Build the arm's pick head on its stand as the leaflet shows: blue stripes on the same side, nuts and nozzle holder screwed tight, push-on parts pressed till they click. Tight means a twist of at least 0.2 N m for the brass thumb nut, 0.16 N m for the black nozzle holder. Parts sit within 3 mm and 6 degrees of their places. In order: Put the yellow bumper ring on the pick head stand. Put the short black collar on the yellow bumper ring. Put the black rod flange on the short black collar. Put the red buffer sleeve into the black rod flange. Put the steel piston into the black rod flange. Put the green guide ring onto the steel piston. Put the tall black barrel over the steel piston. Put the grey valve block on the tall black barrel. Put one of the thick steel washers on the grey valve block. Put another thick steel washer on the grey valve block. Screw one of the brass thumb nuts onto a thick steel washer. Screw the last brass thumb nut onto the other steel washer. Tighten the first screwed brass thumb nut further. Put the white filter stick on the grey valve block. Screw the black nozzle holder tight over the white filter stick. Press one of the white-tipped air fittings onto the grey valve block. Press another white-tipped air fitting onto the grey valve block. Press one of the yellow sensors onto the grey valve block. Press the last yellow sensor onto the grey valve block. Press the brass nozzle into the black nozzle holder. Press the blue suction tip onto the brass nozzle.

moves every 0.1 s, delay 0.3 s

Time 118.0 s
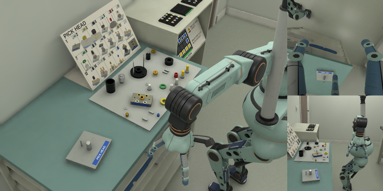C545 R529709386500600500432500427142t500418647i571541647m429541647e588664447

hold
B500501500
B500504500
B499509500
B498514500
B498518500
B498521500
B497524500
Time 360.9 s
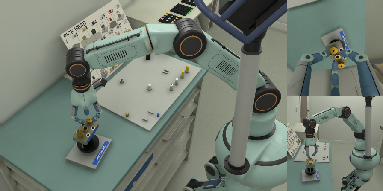C545 R452715435501600500542500409031t500477647i520512647m480512646e536637450

R501504503500484501500
R501504503500492500500
R501504501
R500503500
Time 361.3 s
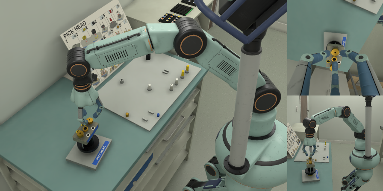C545 R452716437500600501575501434031t500477647i520512647m480512646e537636450

hold
hold
hold
hold
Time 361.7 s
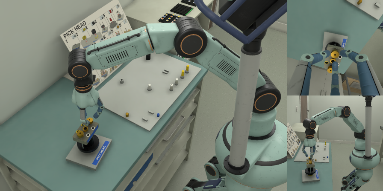C545 R452717437500600501578501437031t500477647i520512647m480512646e537636450

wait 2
R500504500
R500507500
R500508500
R501507500
R501505500
R500503500499500500500
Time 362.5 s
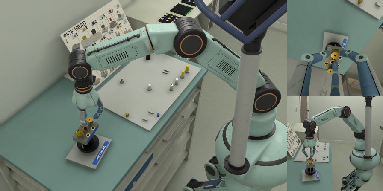C545 R452718437500600501578501437031t500477647i520512647m480512646e537637450

hold
hold
R500500500
hold
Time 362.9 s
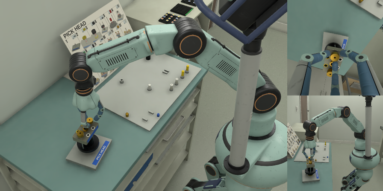C545 R452721437500600500578500437031t500477647i520512647m480512646e536637451

Rt500506500i495497500m504498501
hold
Rt500506500i495497500m504498500
Rt500502499i498499499m503498499
Rt500504498i494497497m505497497
Rt500506497i492496496m507496496
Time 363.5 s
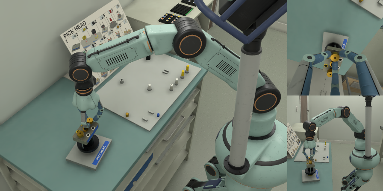C545 R452721437500600500578500437023t500481647i517510647m482510647e536637451

R500500500500504500500i492495496
R500500500500522500500
R500500500500542500500
R500499500500551500500m505495497
R500499500500554500500i491498497m504493498
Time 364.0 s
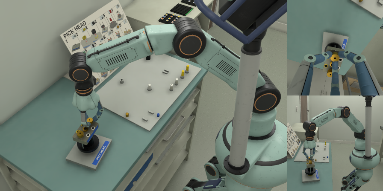C545 R452721437500600500577500436020t500482646i516509647m485509646e536637451

R500500500500554500500i490500497m502491498
R501500500500554499500
R500500500500554499500t500506497i489501496m505492497
R499500500500552500500i491503497m505491496
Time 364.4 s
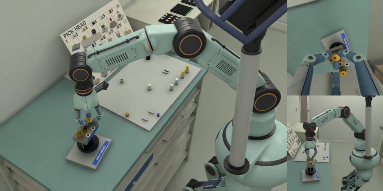C545 R452721437500600500508500400020t500482646i517506647m486511646e536637451

R499500501500553500500i490503497m505489496
R500500501500553500500t500507497i489503496m506488495
R500500500500547500500t500508496i487503495m507487494
R500500500500541500500
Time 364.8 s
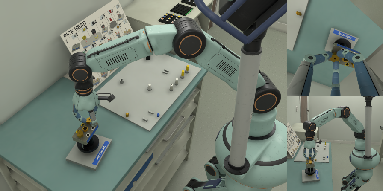C545 R452721437500600500442500419019t500483646i516505646m485511646e536637451

R500500501500535500500t500508497m506486495
R500500501500531500500i487504496
R500499501499528500500
R500499501499528500500
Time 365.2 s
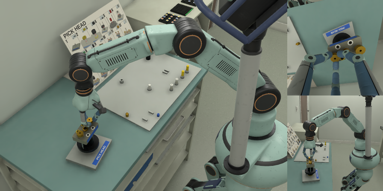C545 R452721437500600500401500483018t500484646i515505646m485511646e536637451

R500500501500528500500
R500500500500527500500
R500500500500517500500
hold
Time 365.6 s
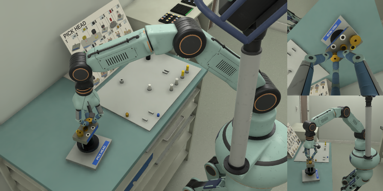C545 R452721437500600499403500525019t500484646i515506646m485511646e536637451

hold
Rt500505498i490502497m505489496
Rt500502499i497501499m502496499
Rt500499500i501501500m499500500
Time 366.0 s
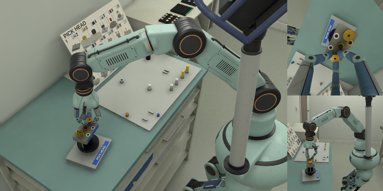C545 R452721437500600499410500544019t500484646i515506646m485511646e536637451

Rt500497500i503502500m497501500
Rt500497500i502503500m496501500
Rm497501500
Rm499501500
Rt500499500i501502500m500499500
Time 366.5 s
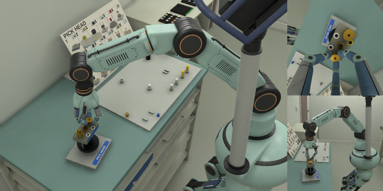C545 R452721437500600499410500544024t500481646i518506646m483512647e536637451

R500500500500501500500t500498500i501502500m500499500
R500500500500507500500i501502500m499498500
R501501500500512500500i500502500
R501501500500509500500
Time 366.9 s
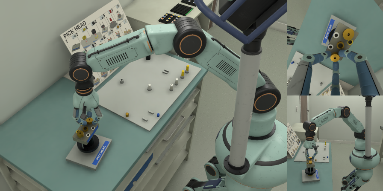C545 R452721437500600499410500545027t500479646i519509646m481513647e536637451

R500500500
hold
hold
hold
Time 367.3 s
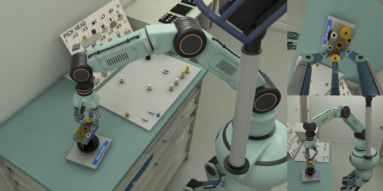C545 R452721437499600499416500555029t500478646i519511646m481511647e537637451

R499500500500498500500
R499500500500496500500
hold
hold
hold
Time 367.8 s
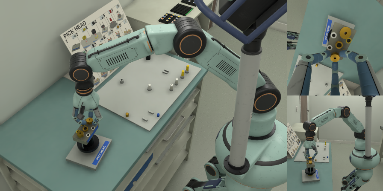C545 R452721437500600499415500553029t500478646i519511646m481511647e536637451

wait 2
Rt500505500i496498500m504498500
hold
Rt500505500i496498500m504497500
Rt500501500i499500500m501499500
Rt500506497i493496496m508495496
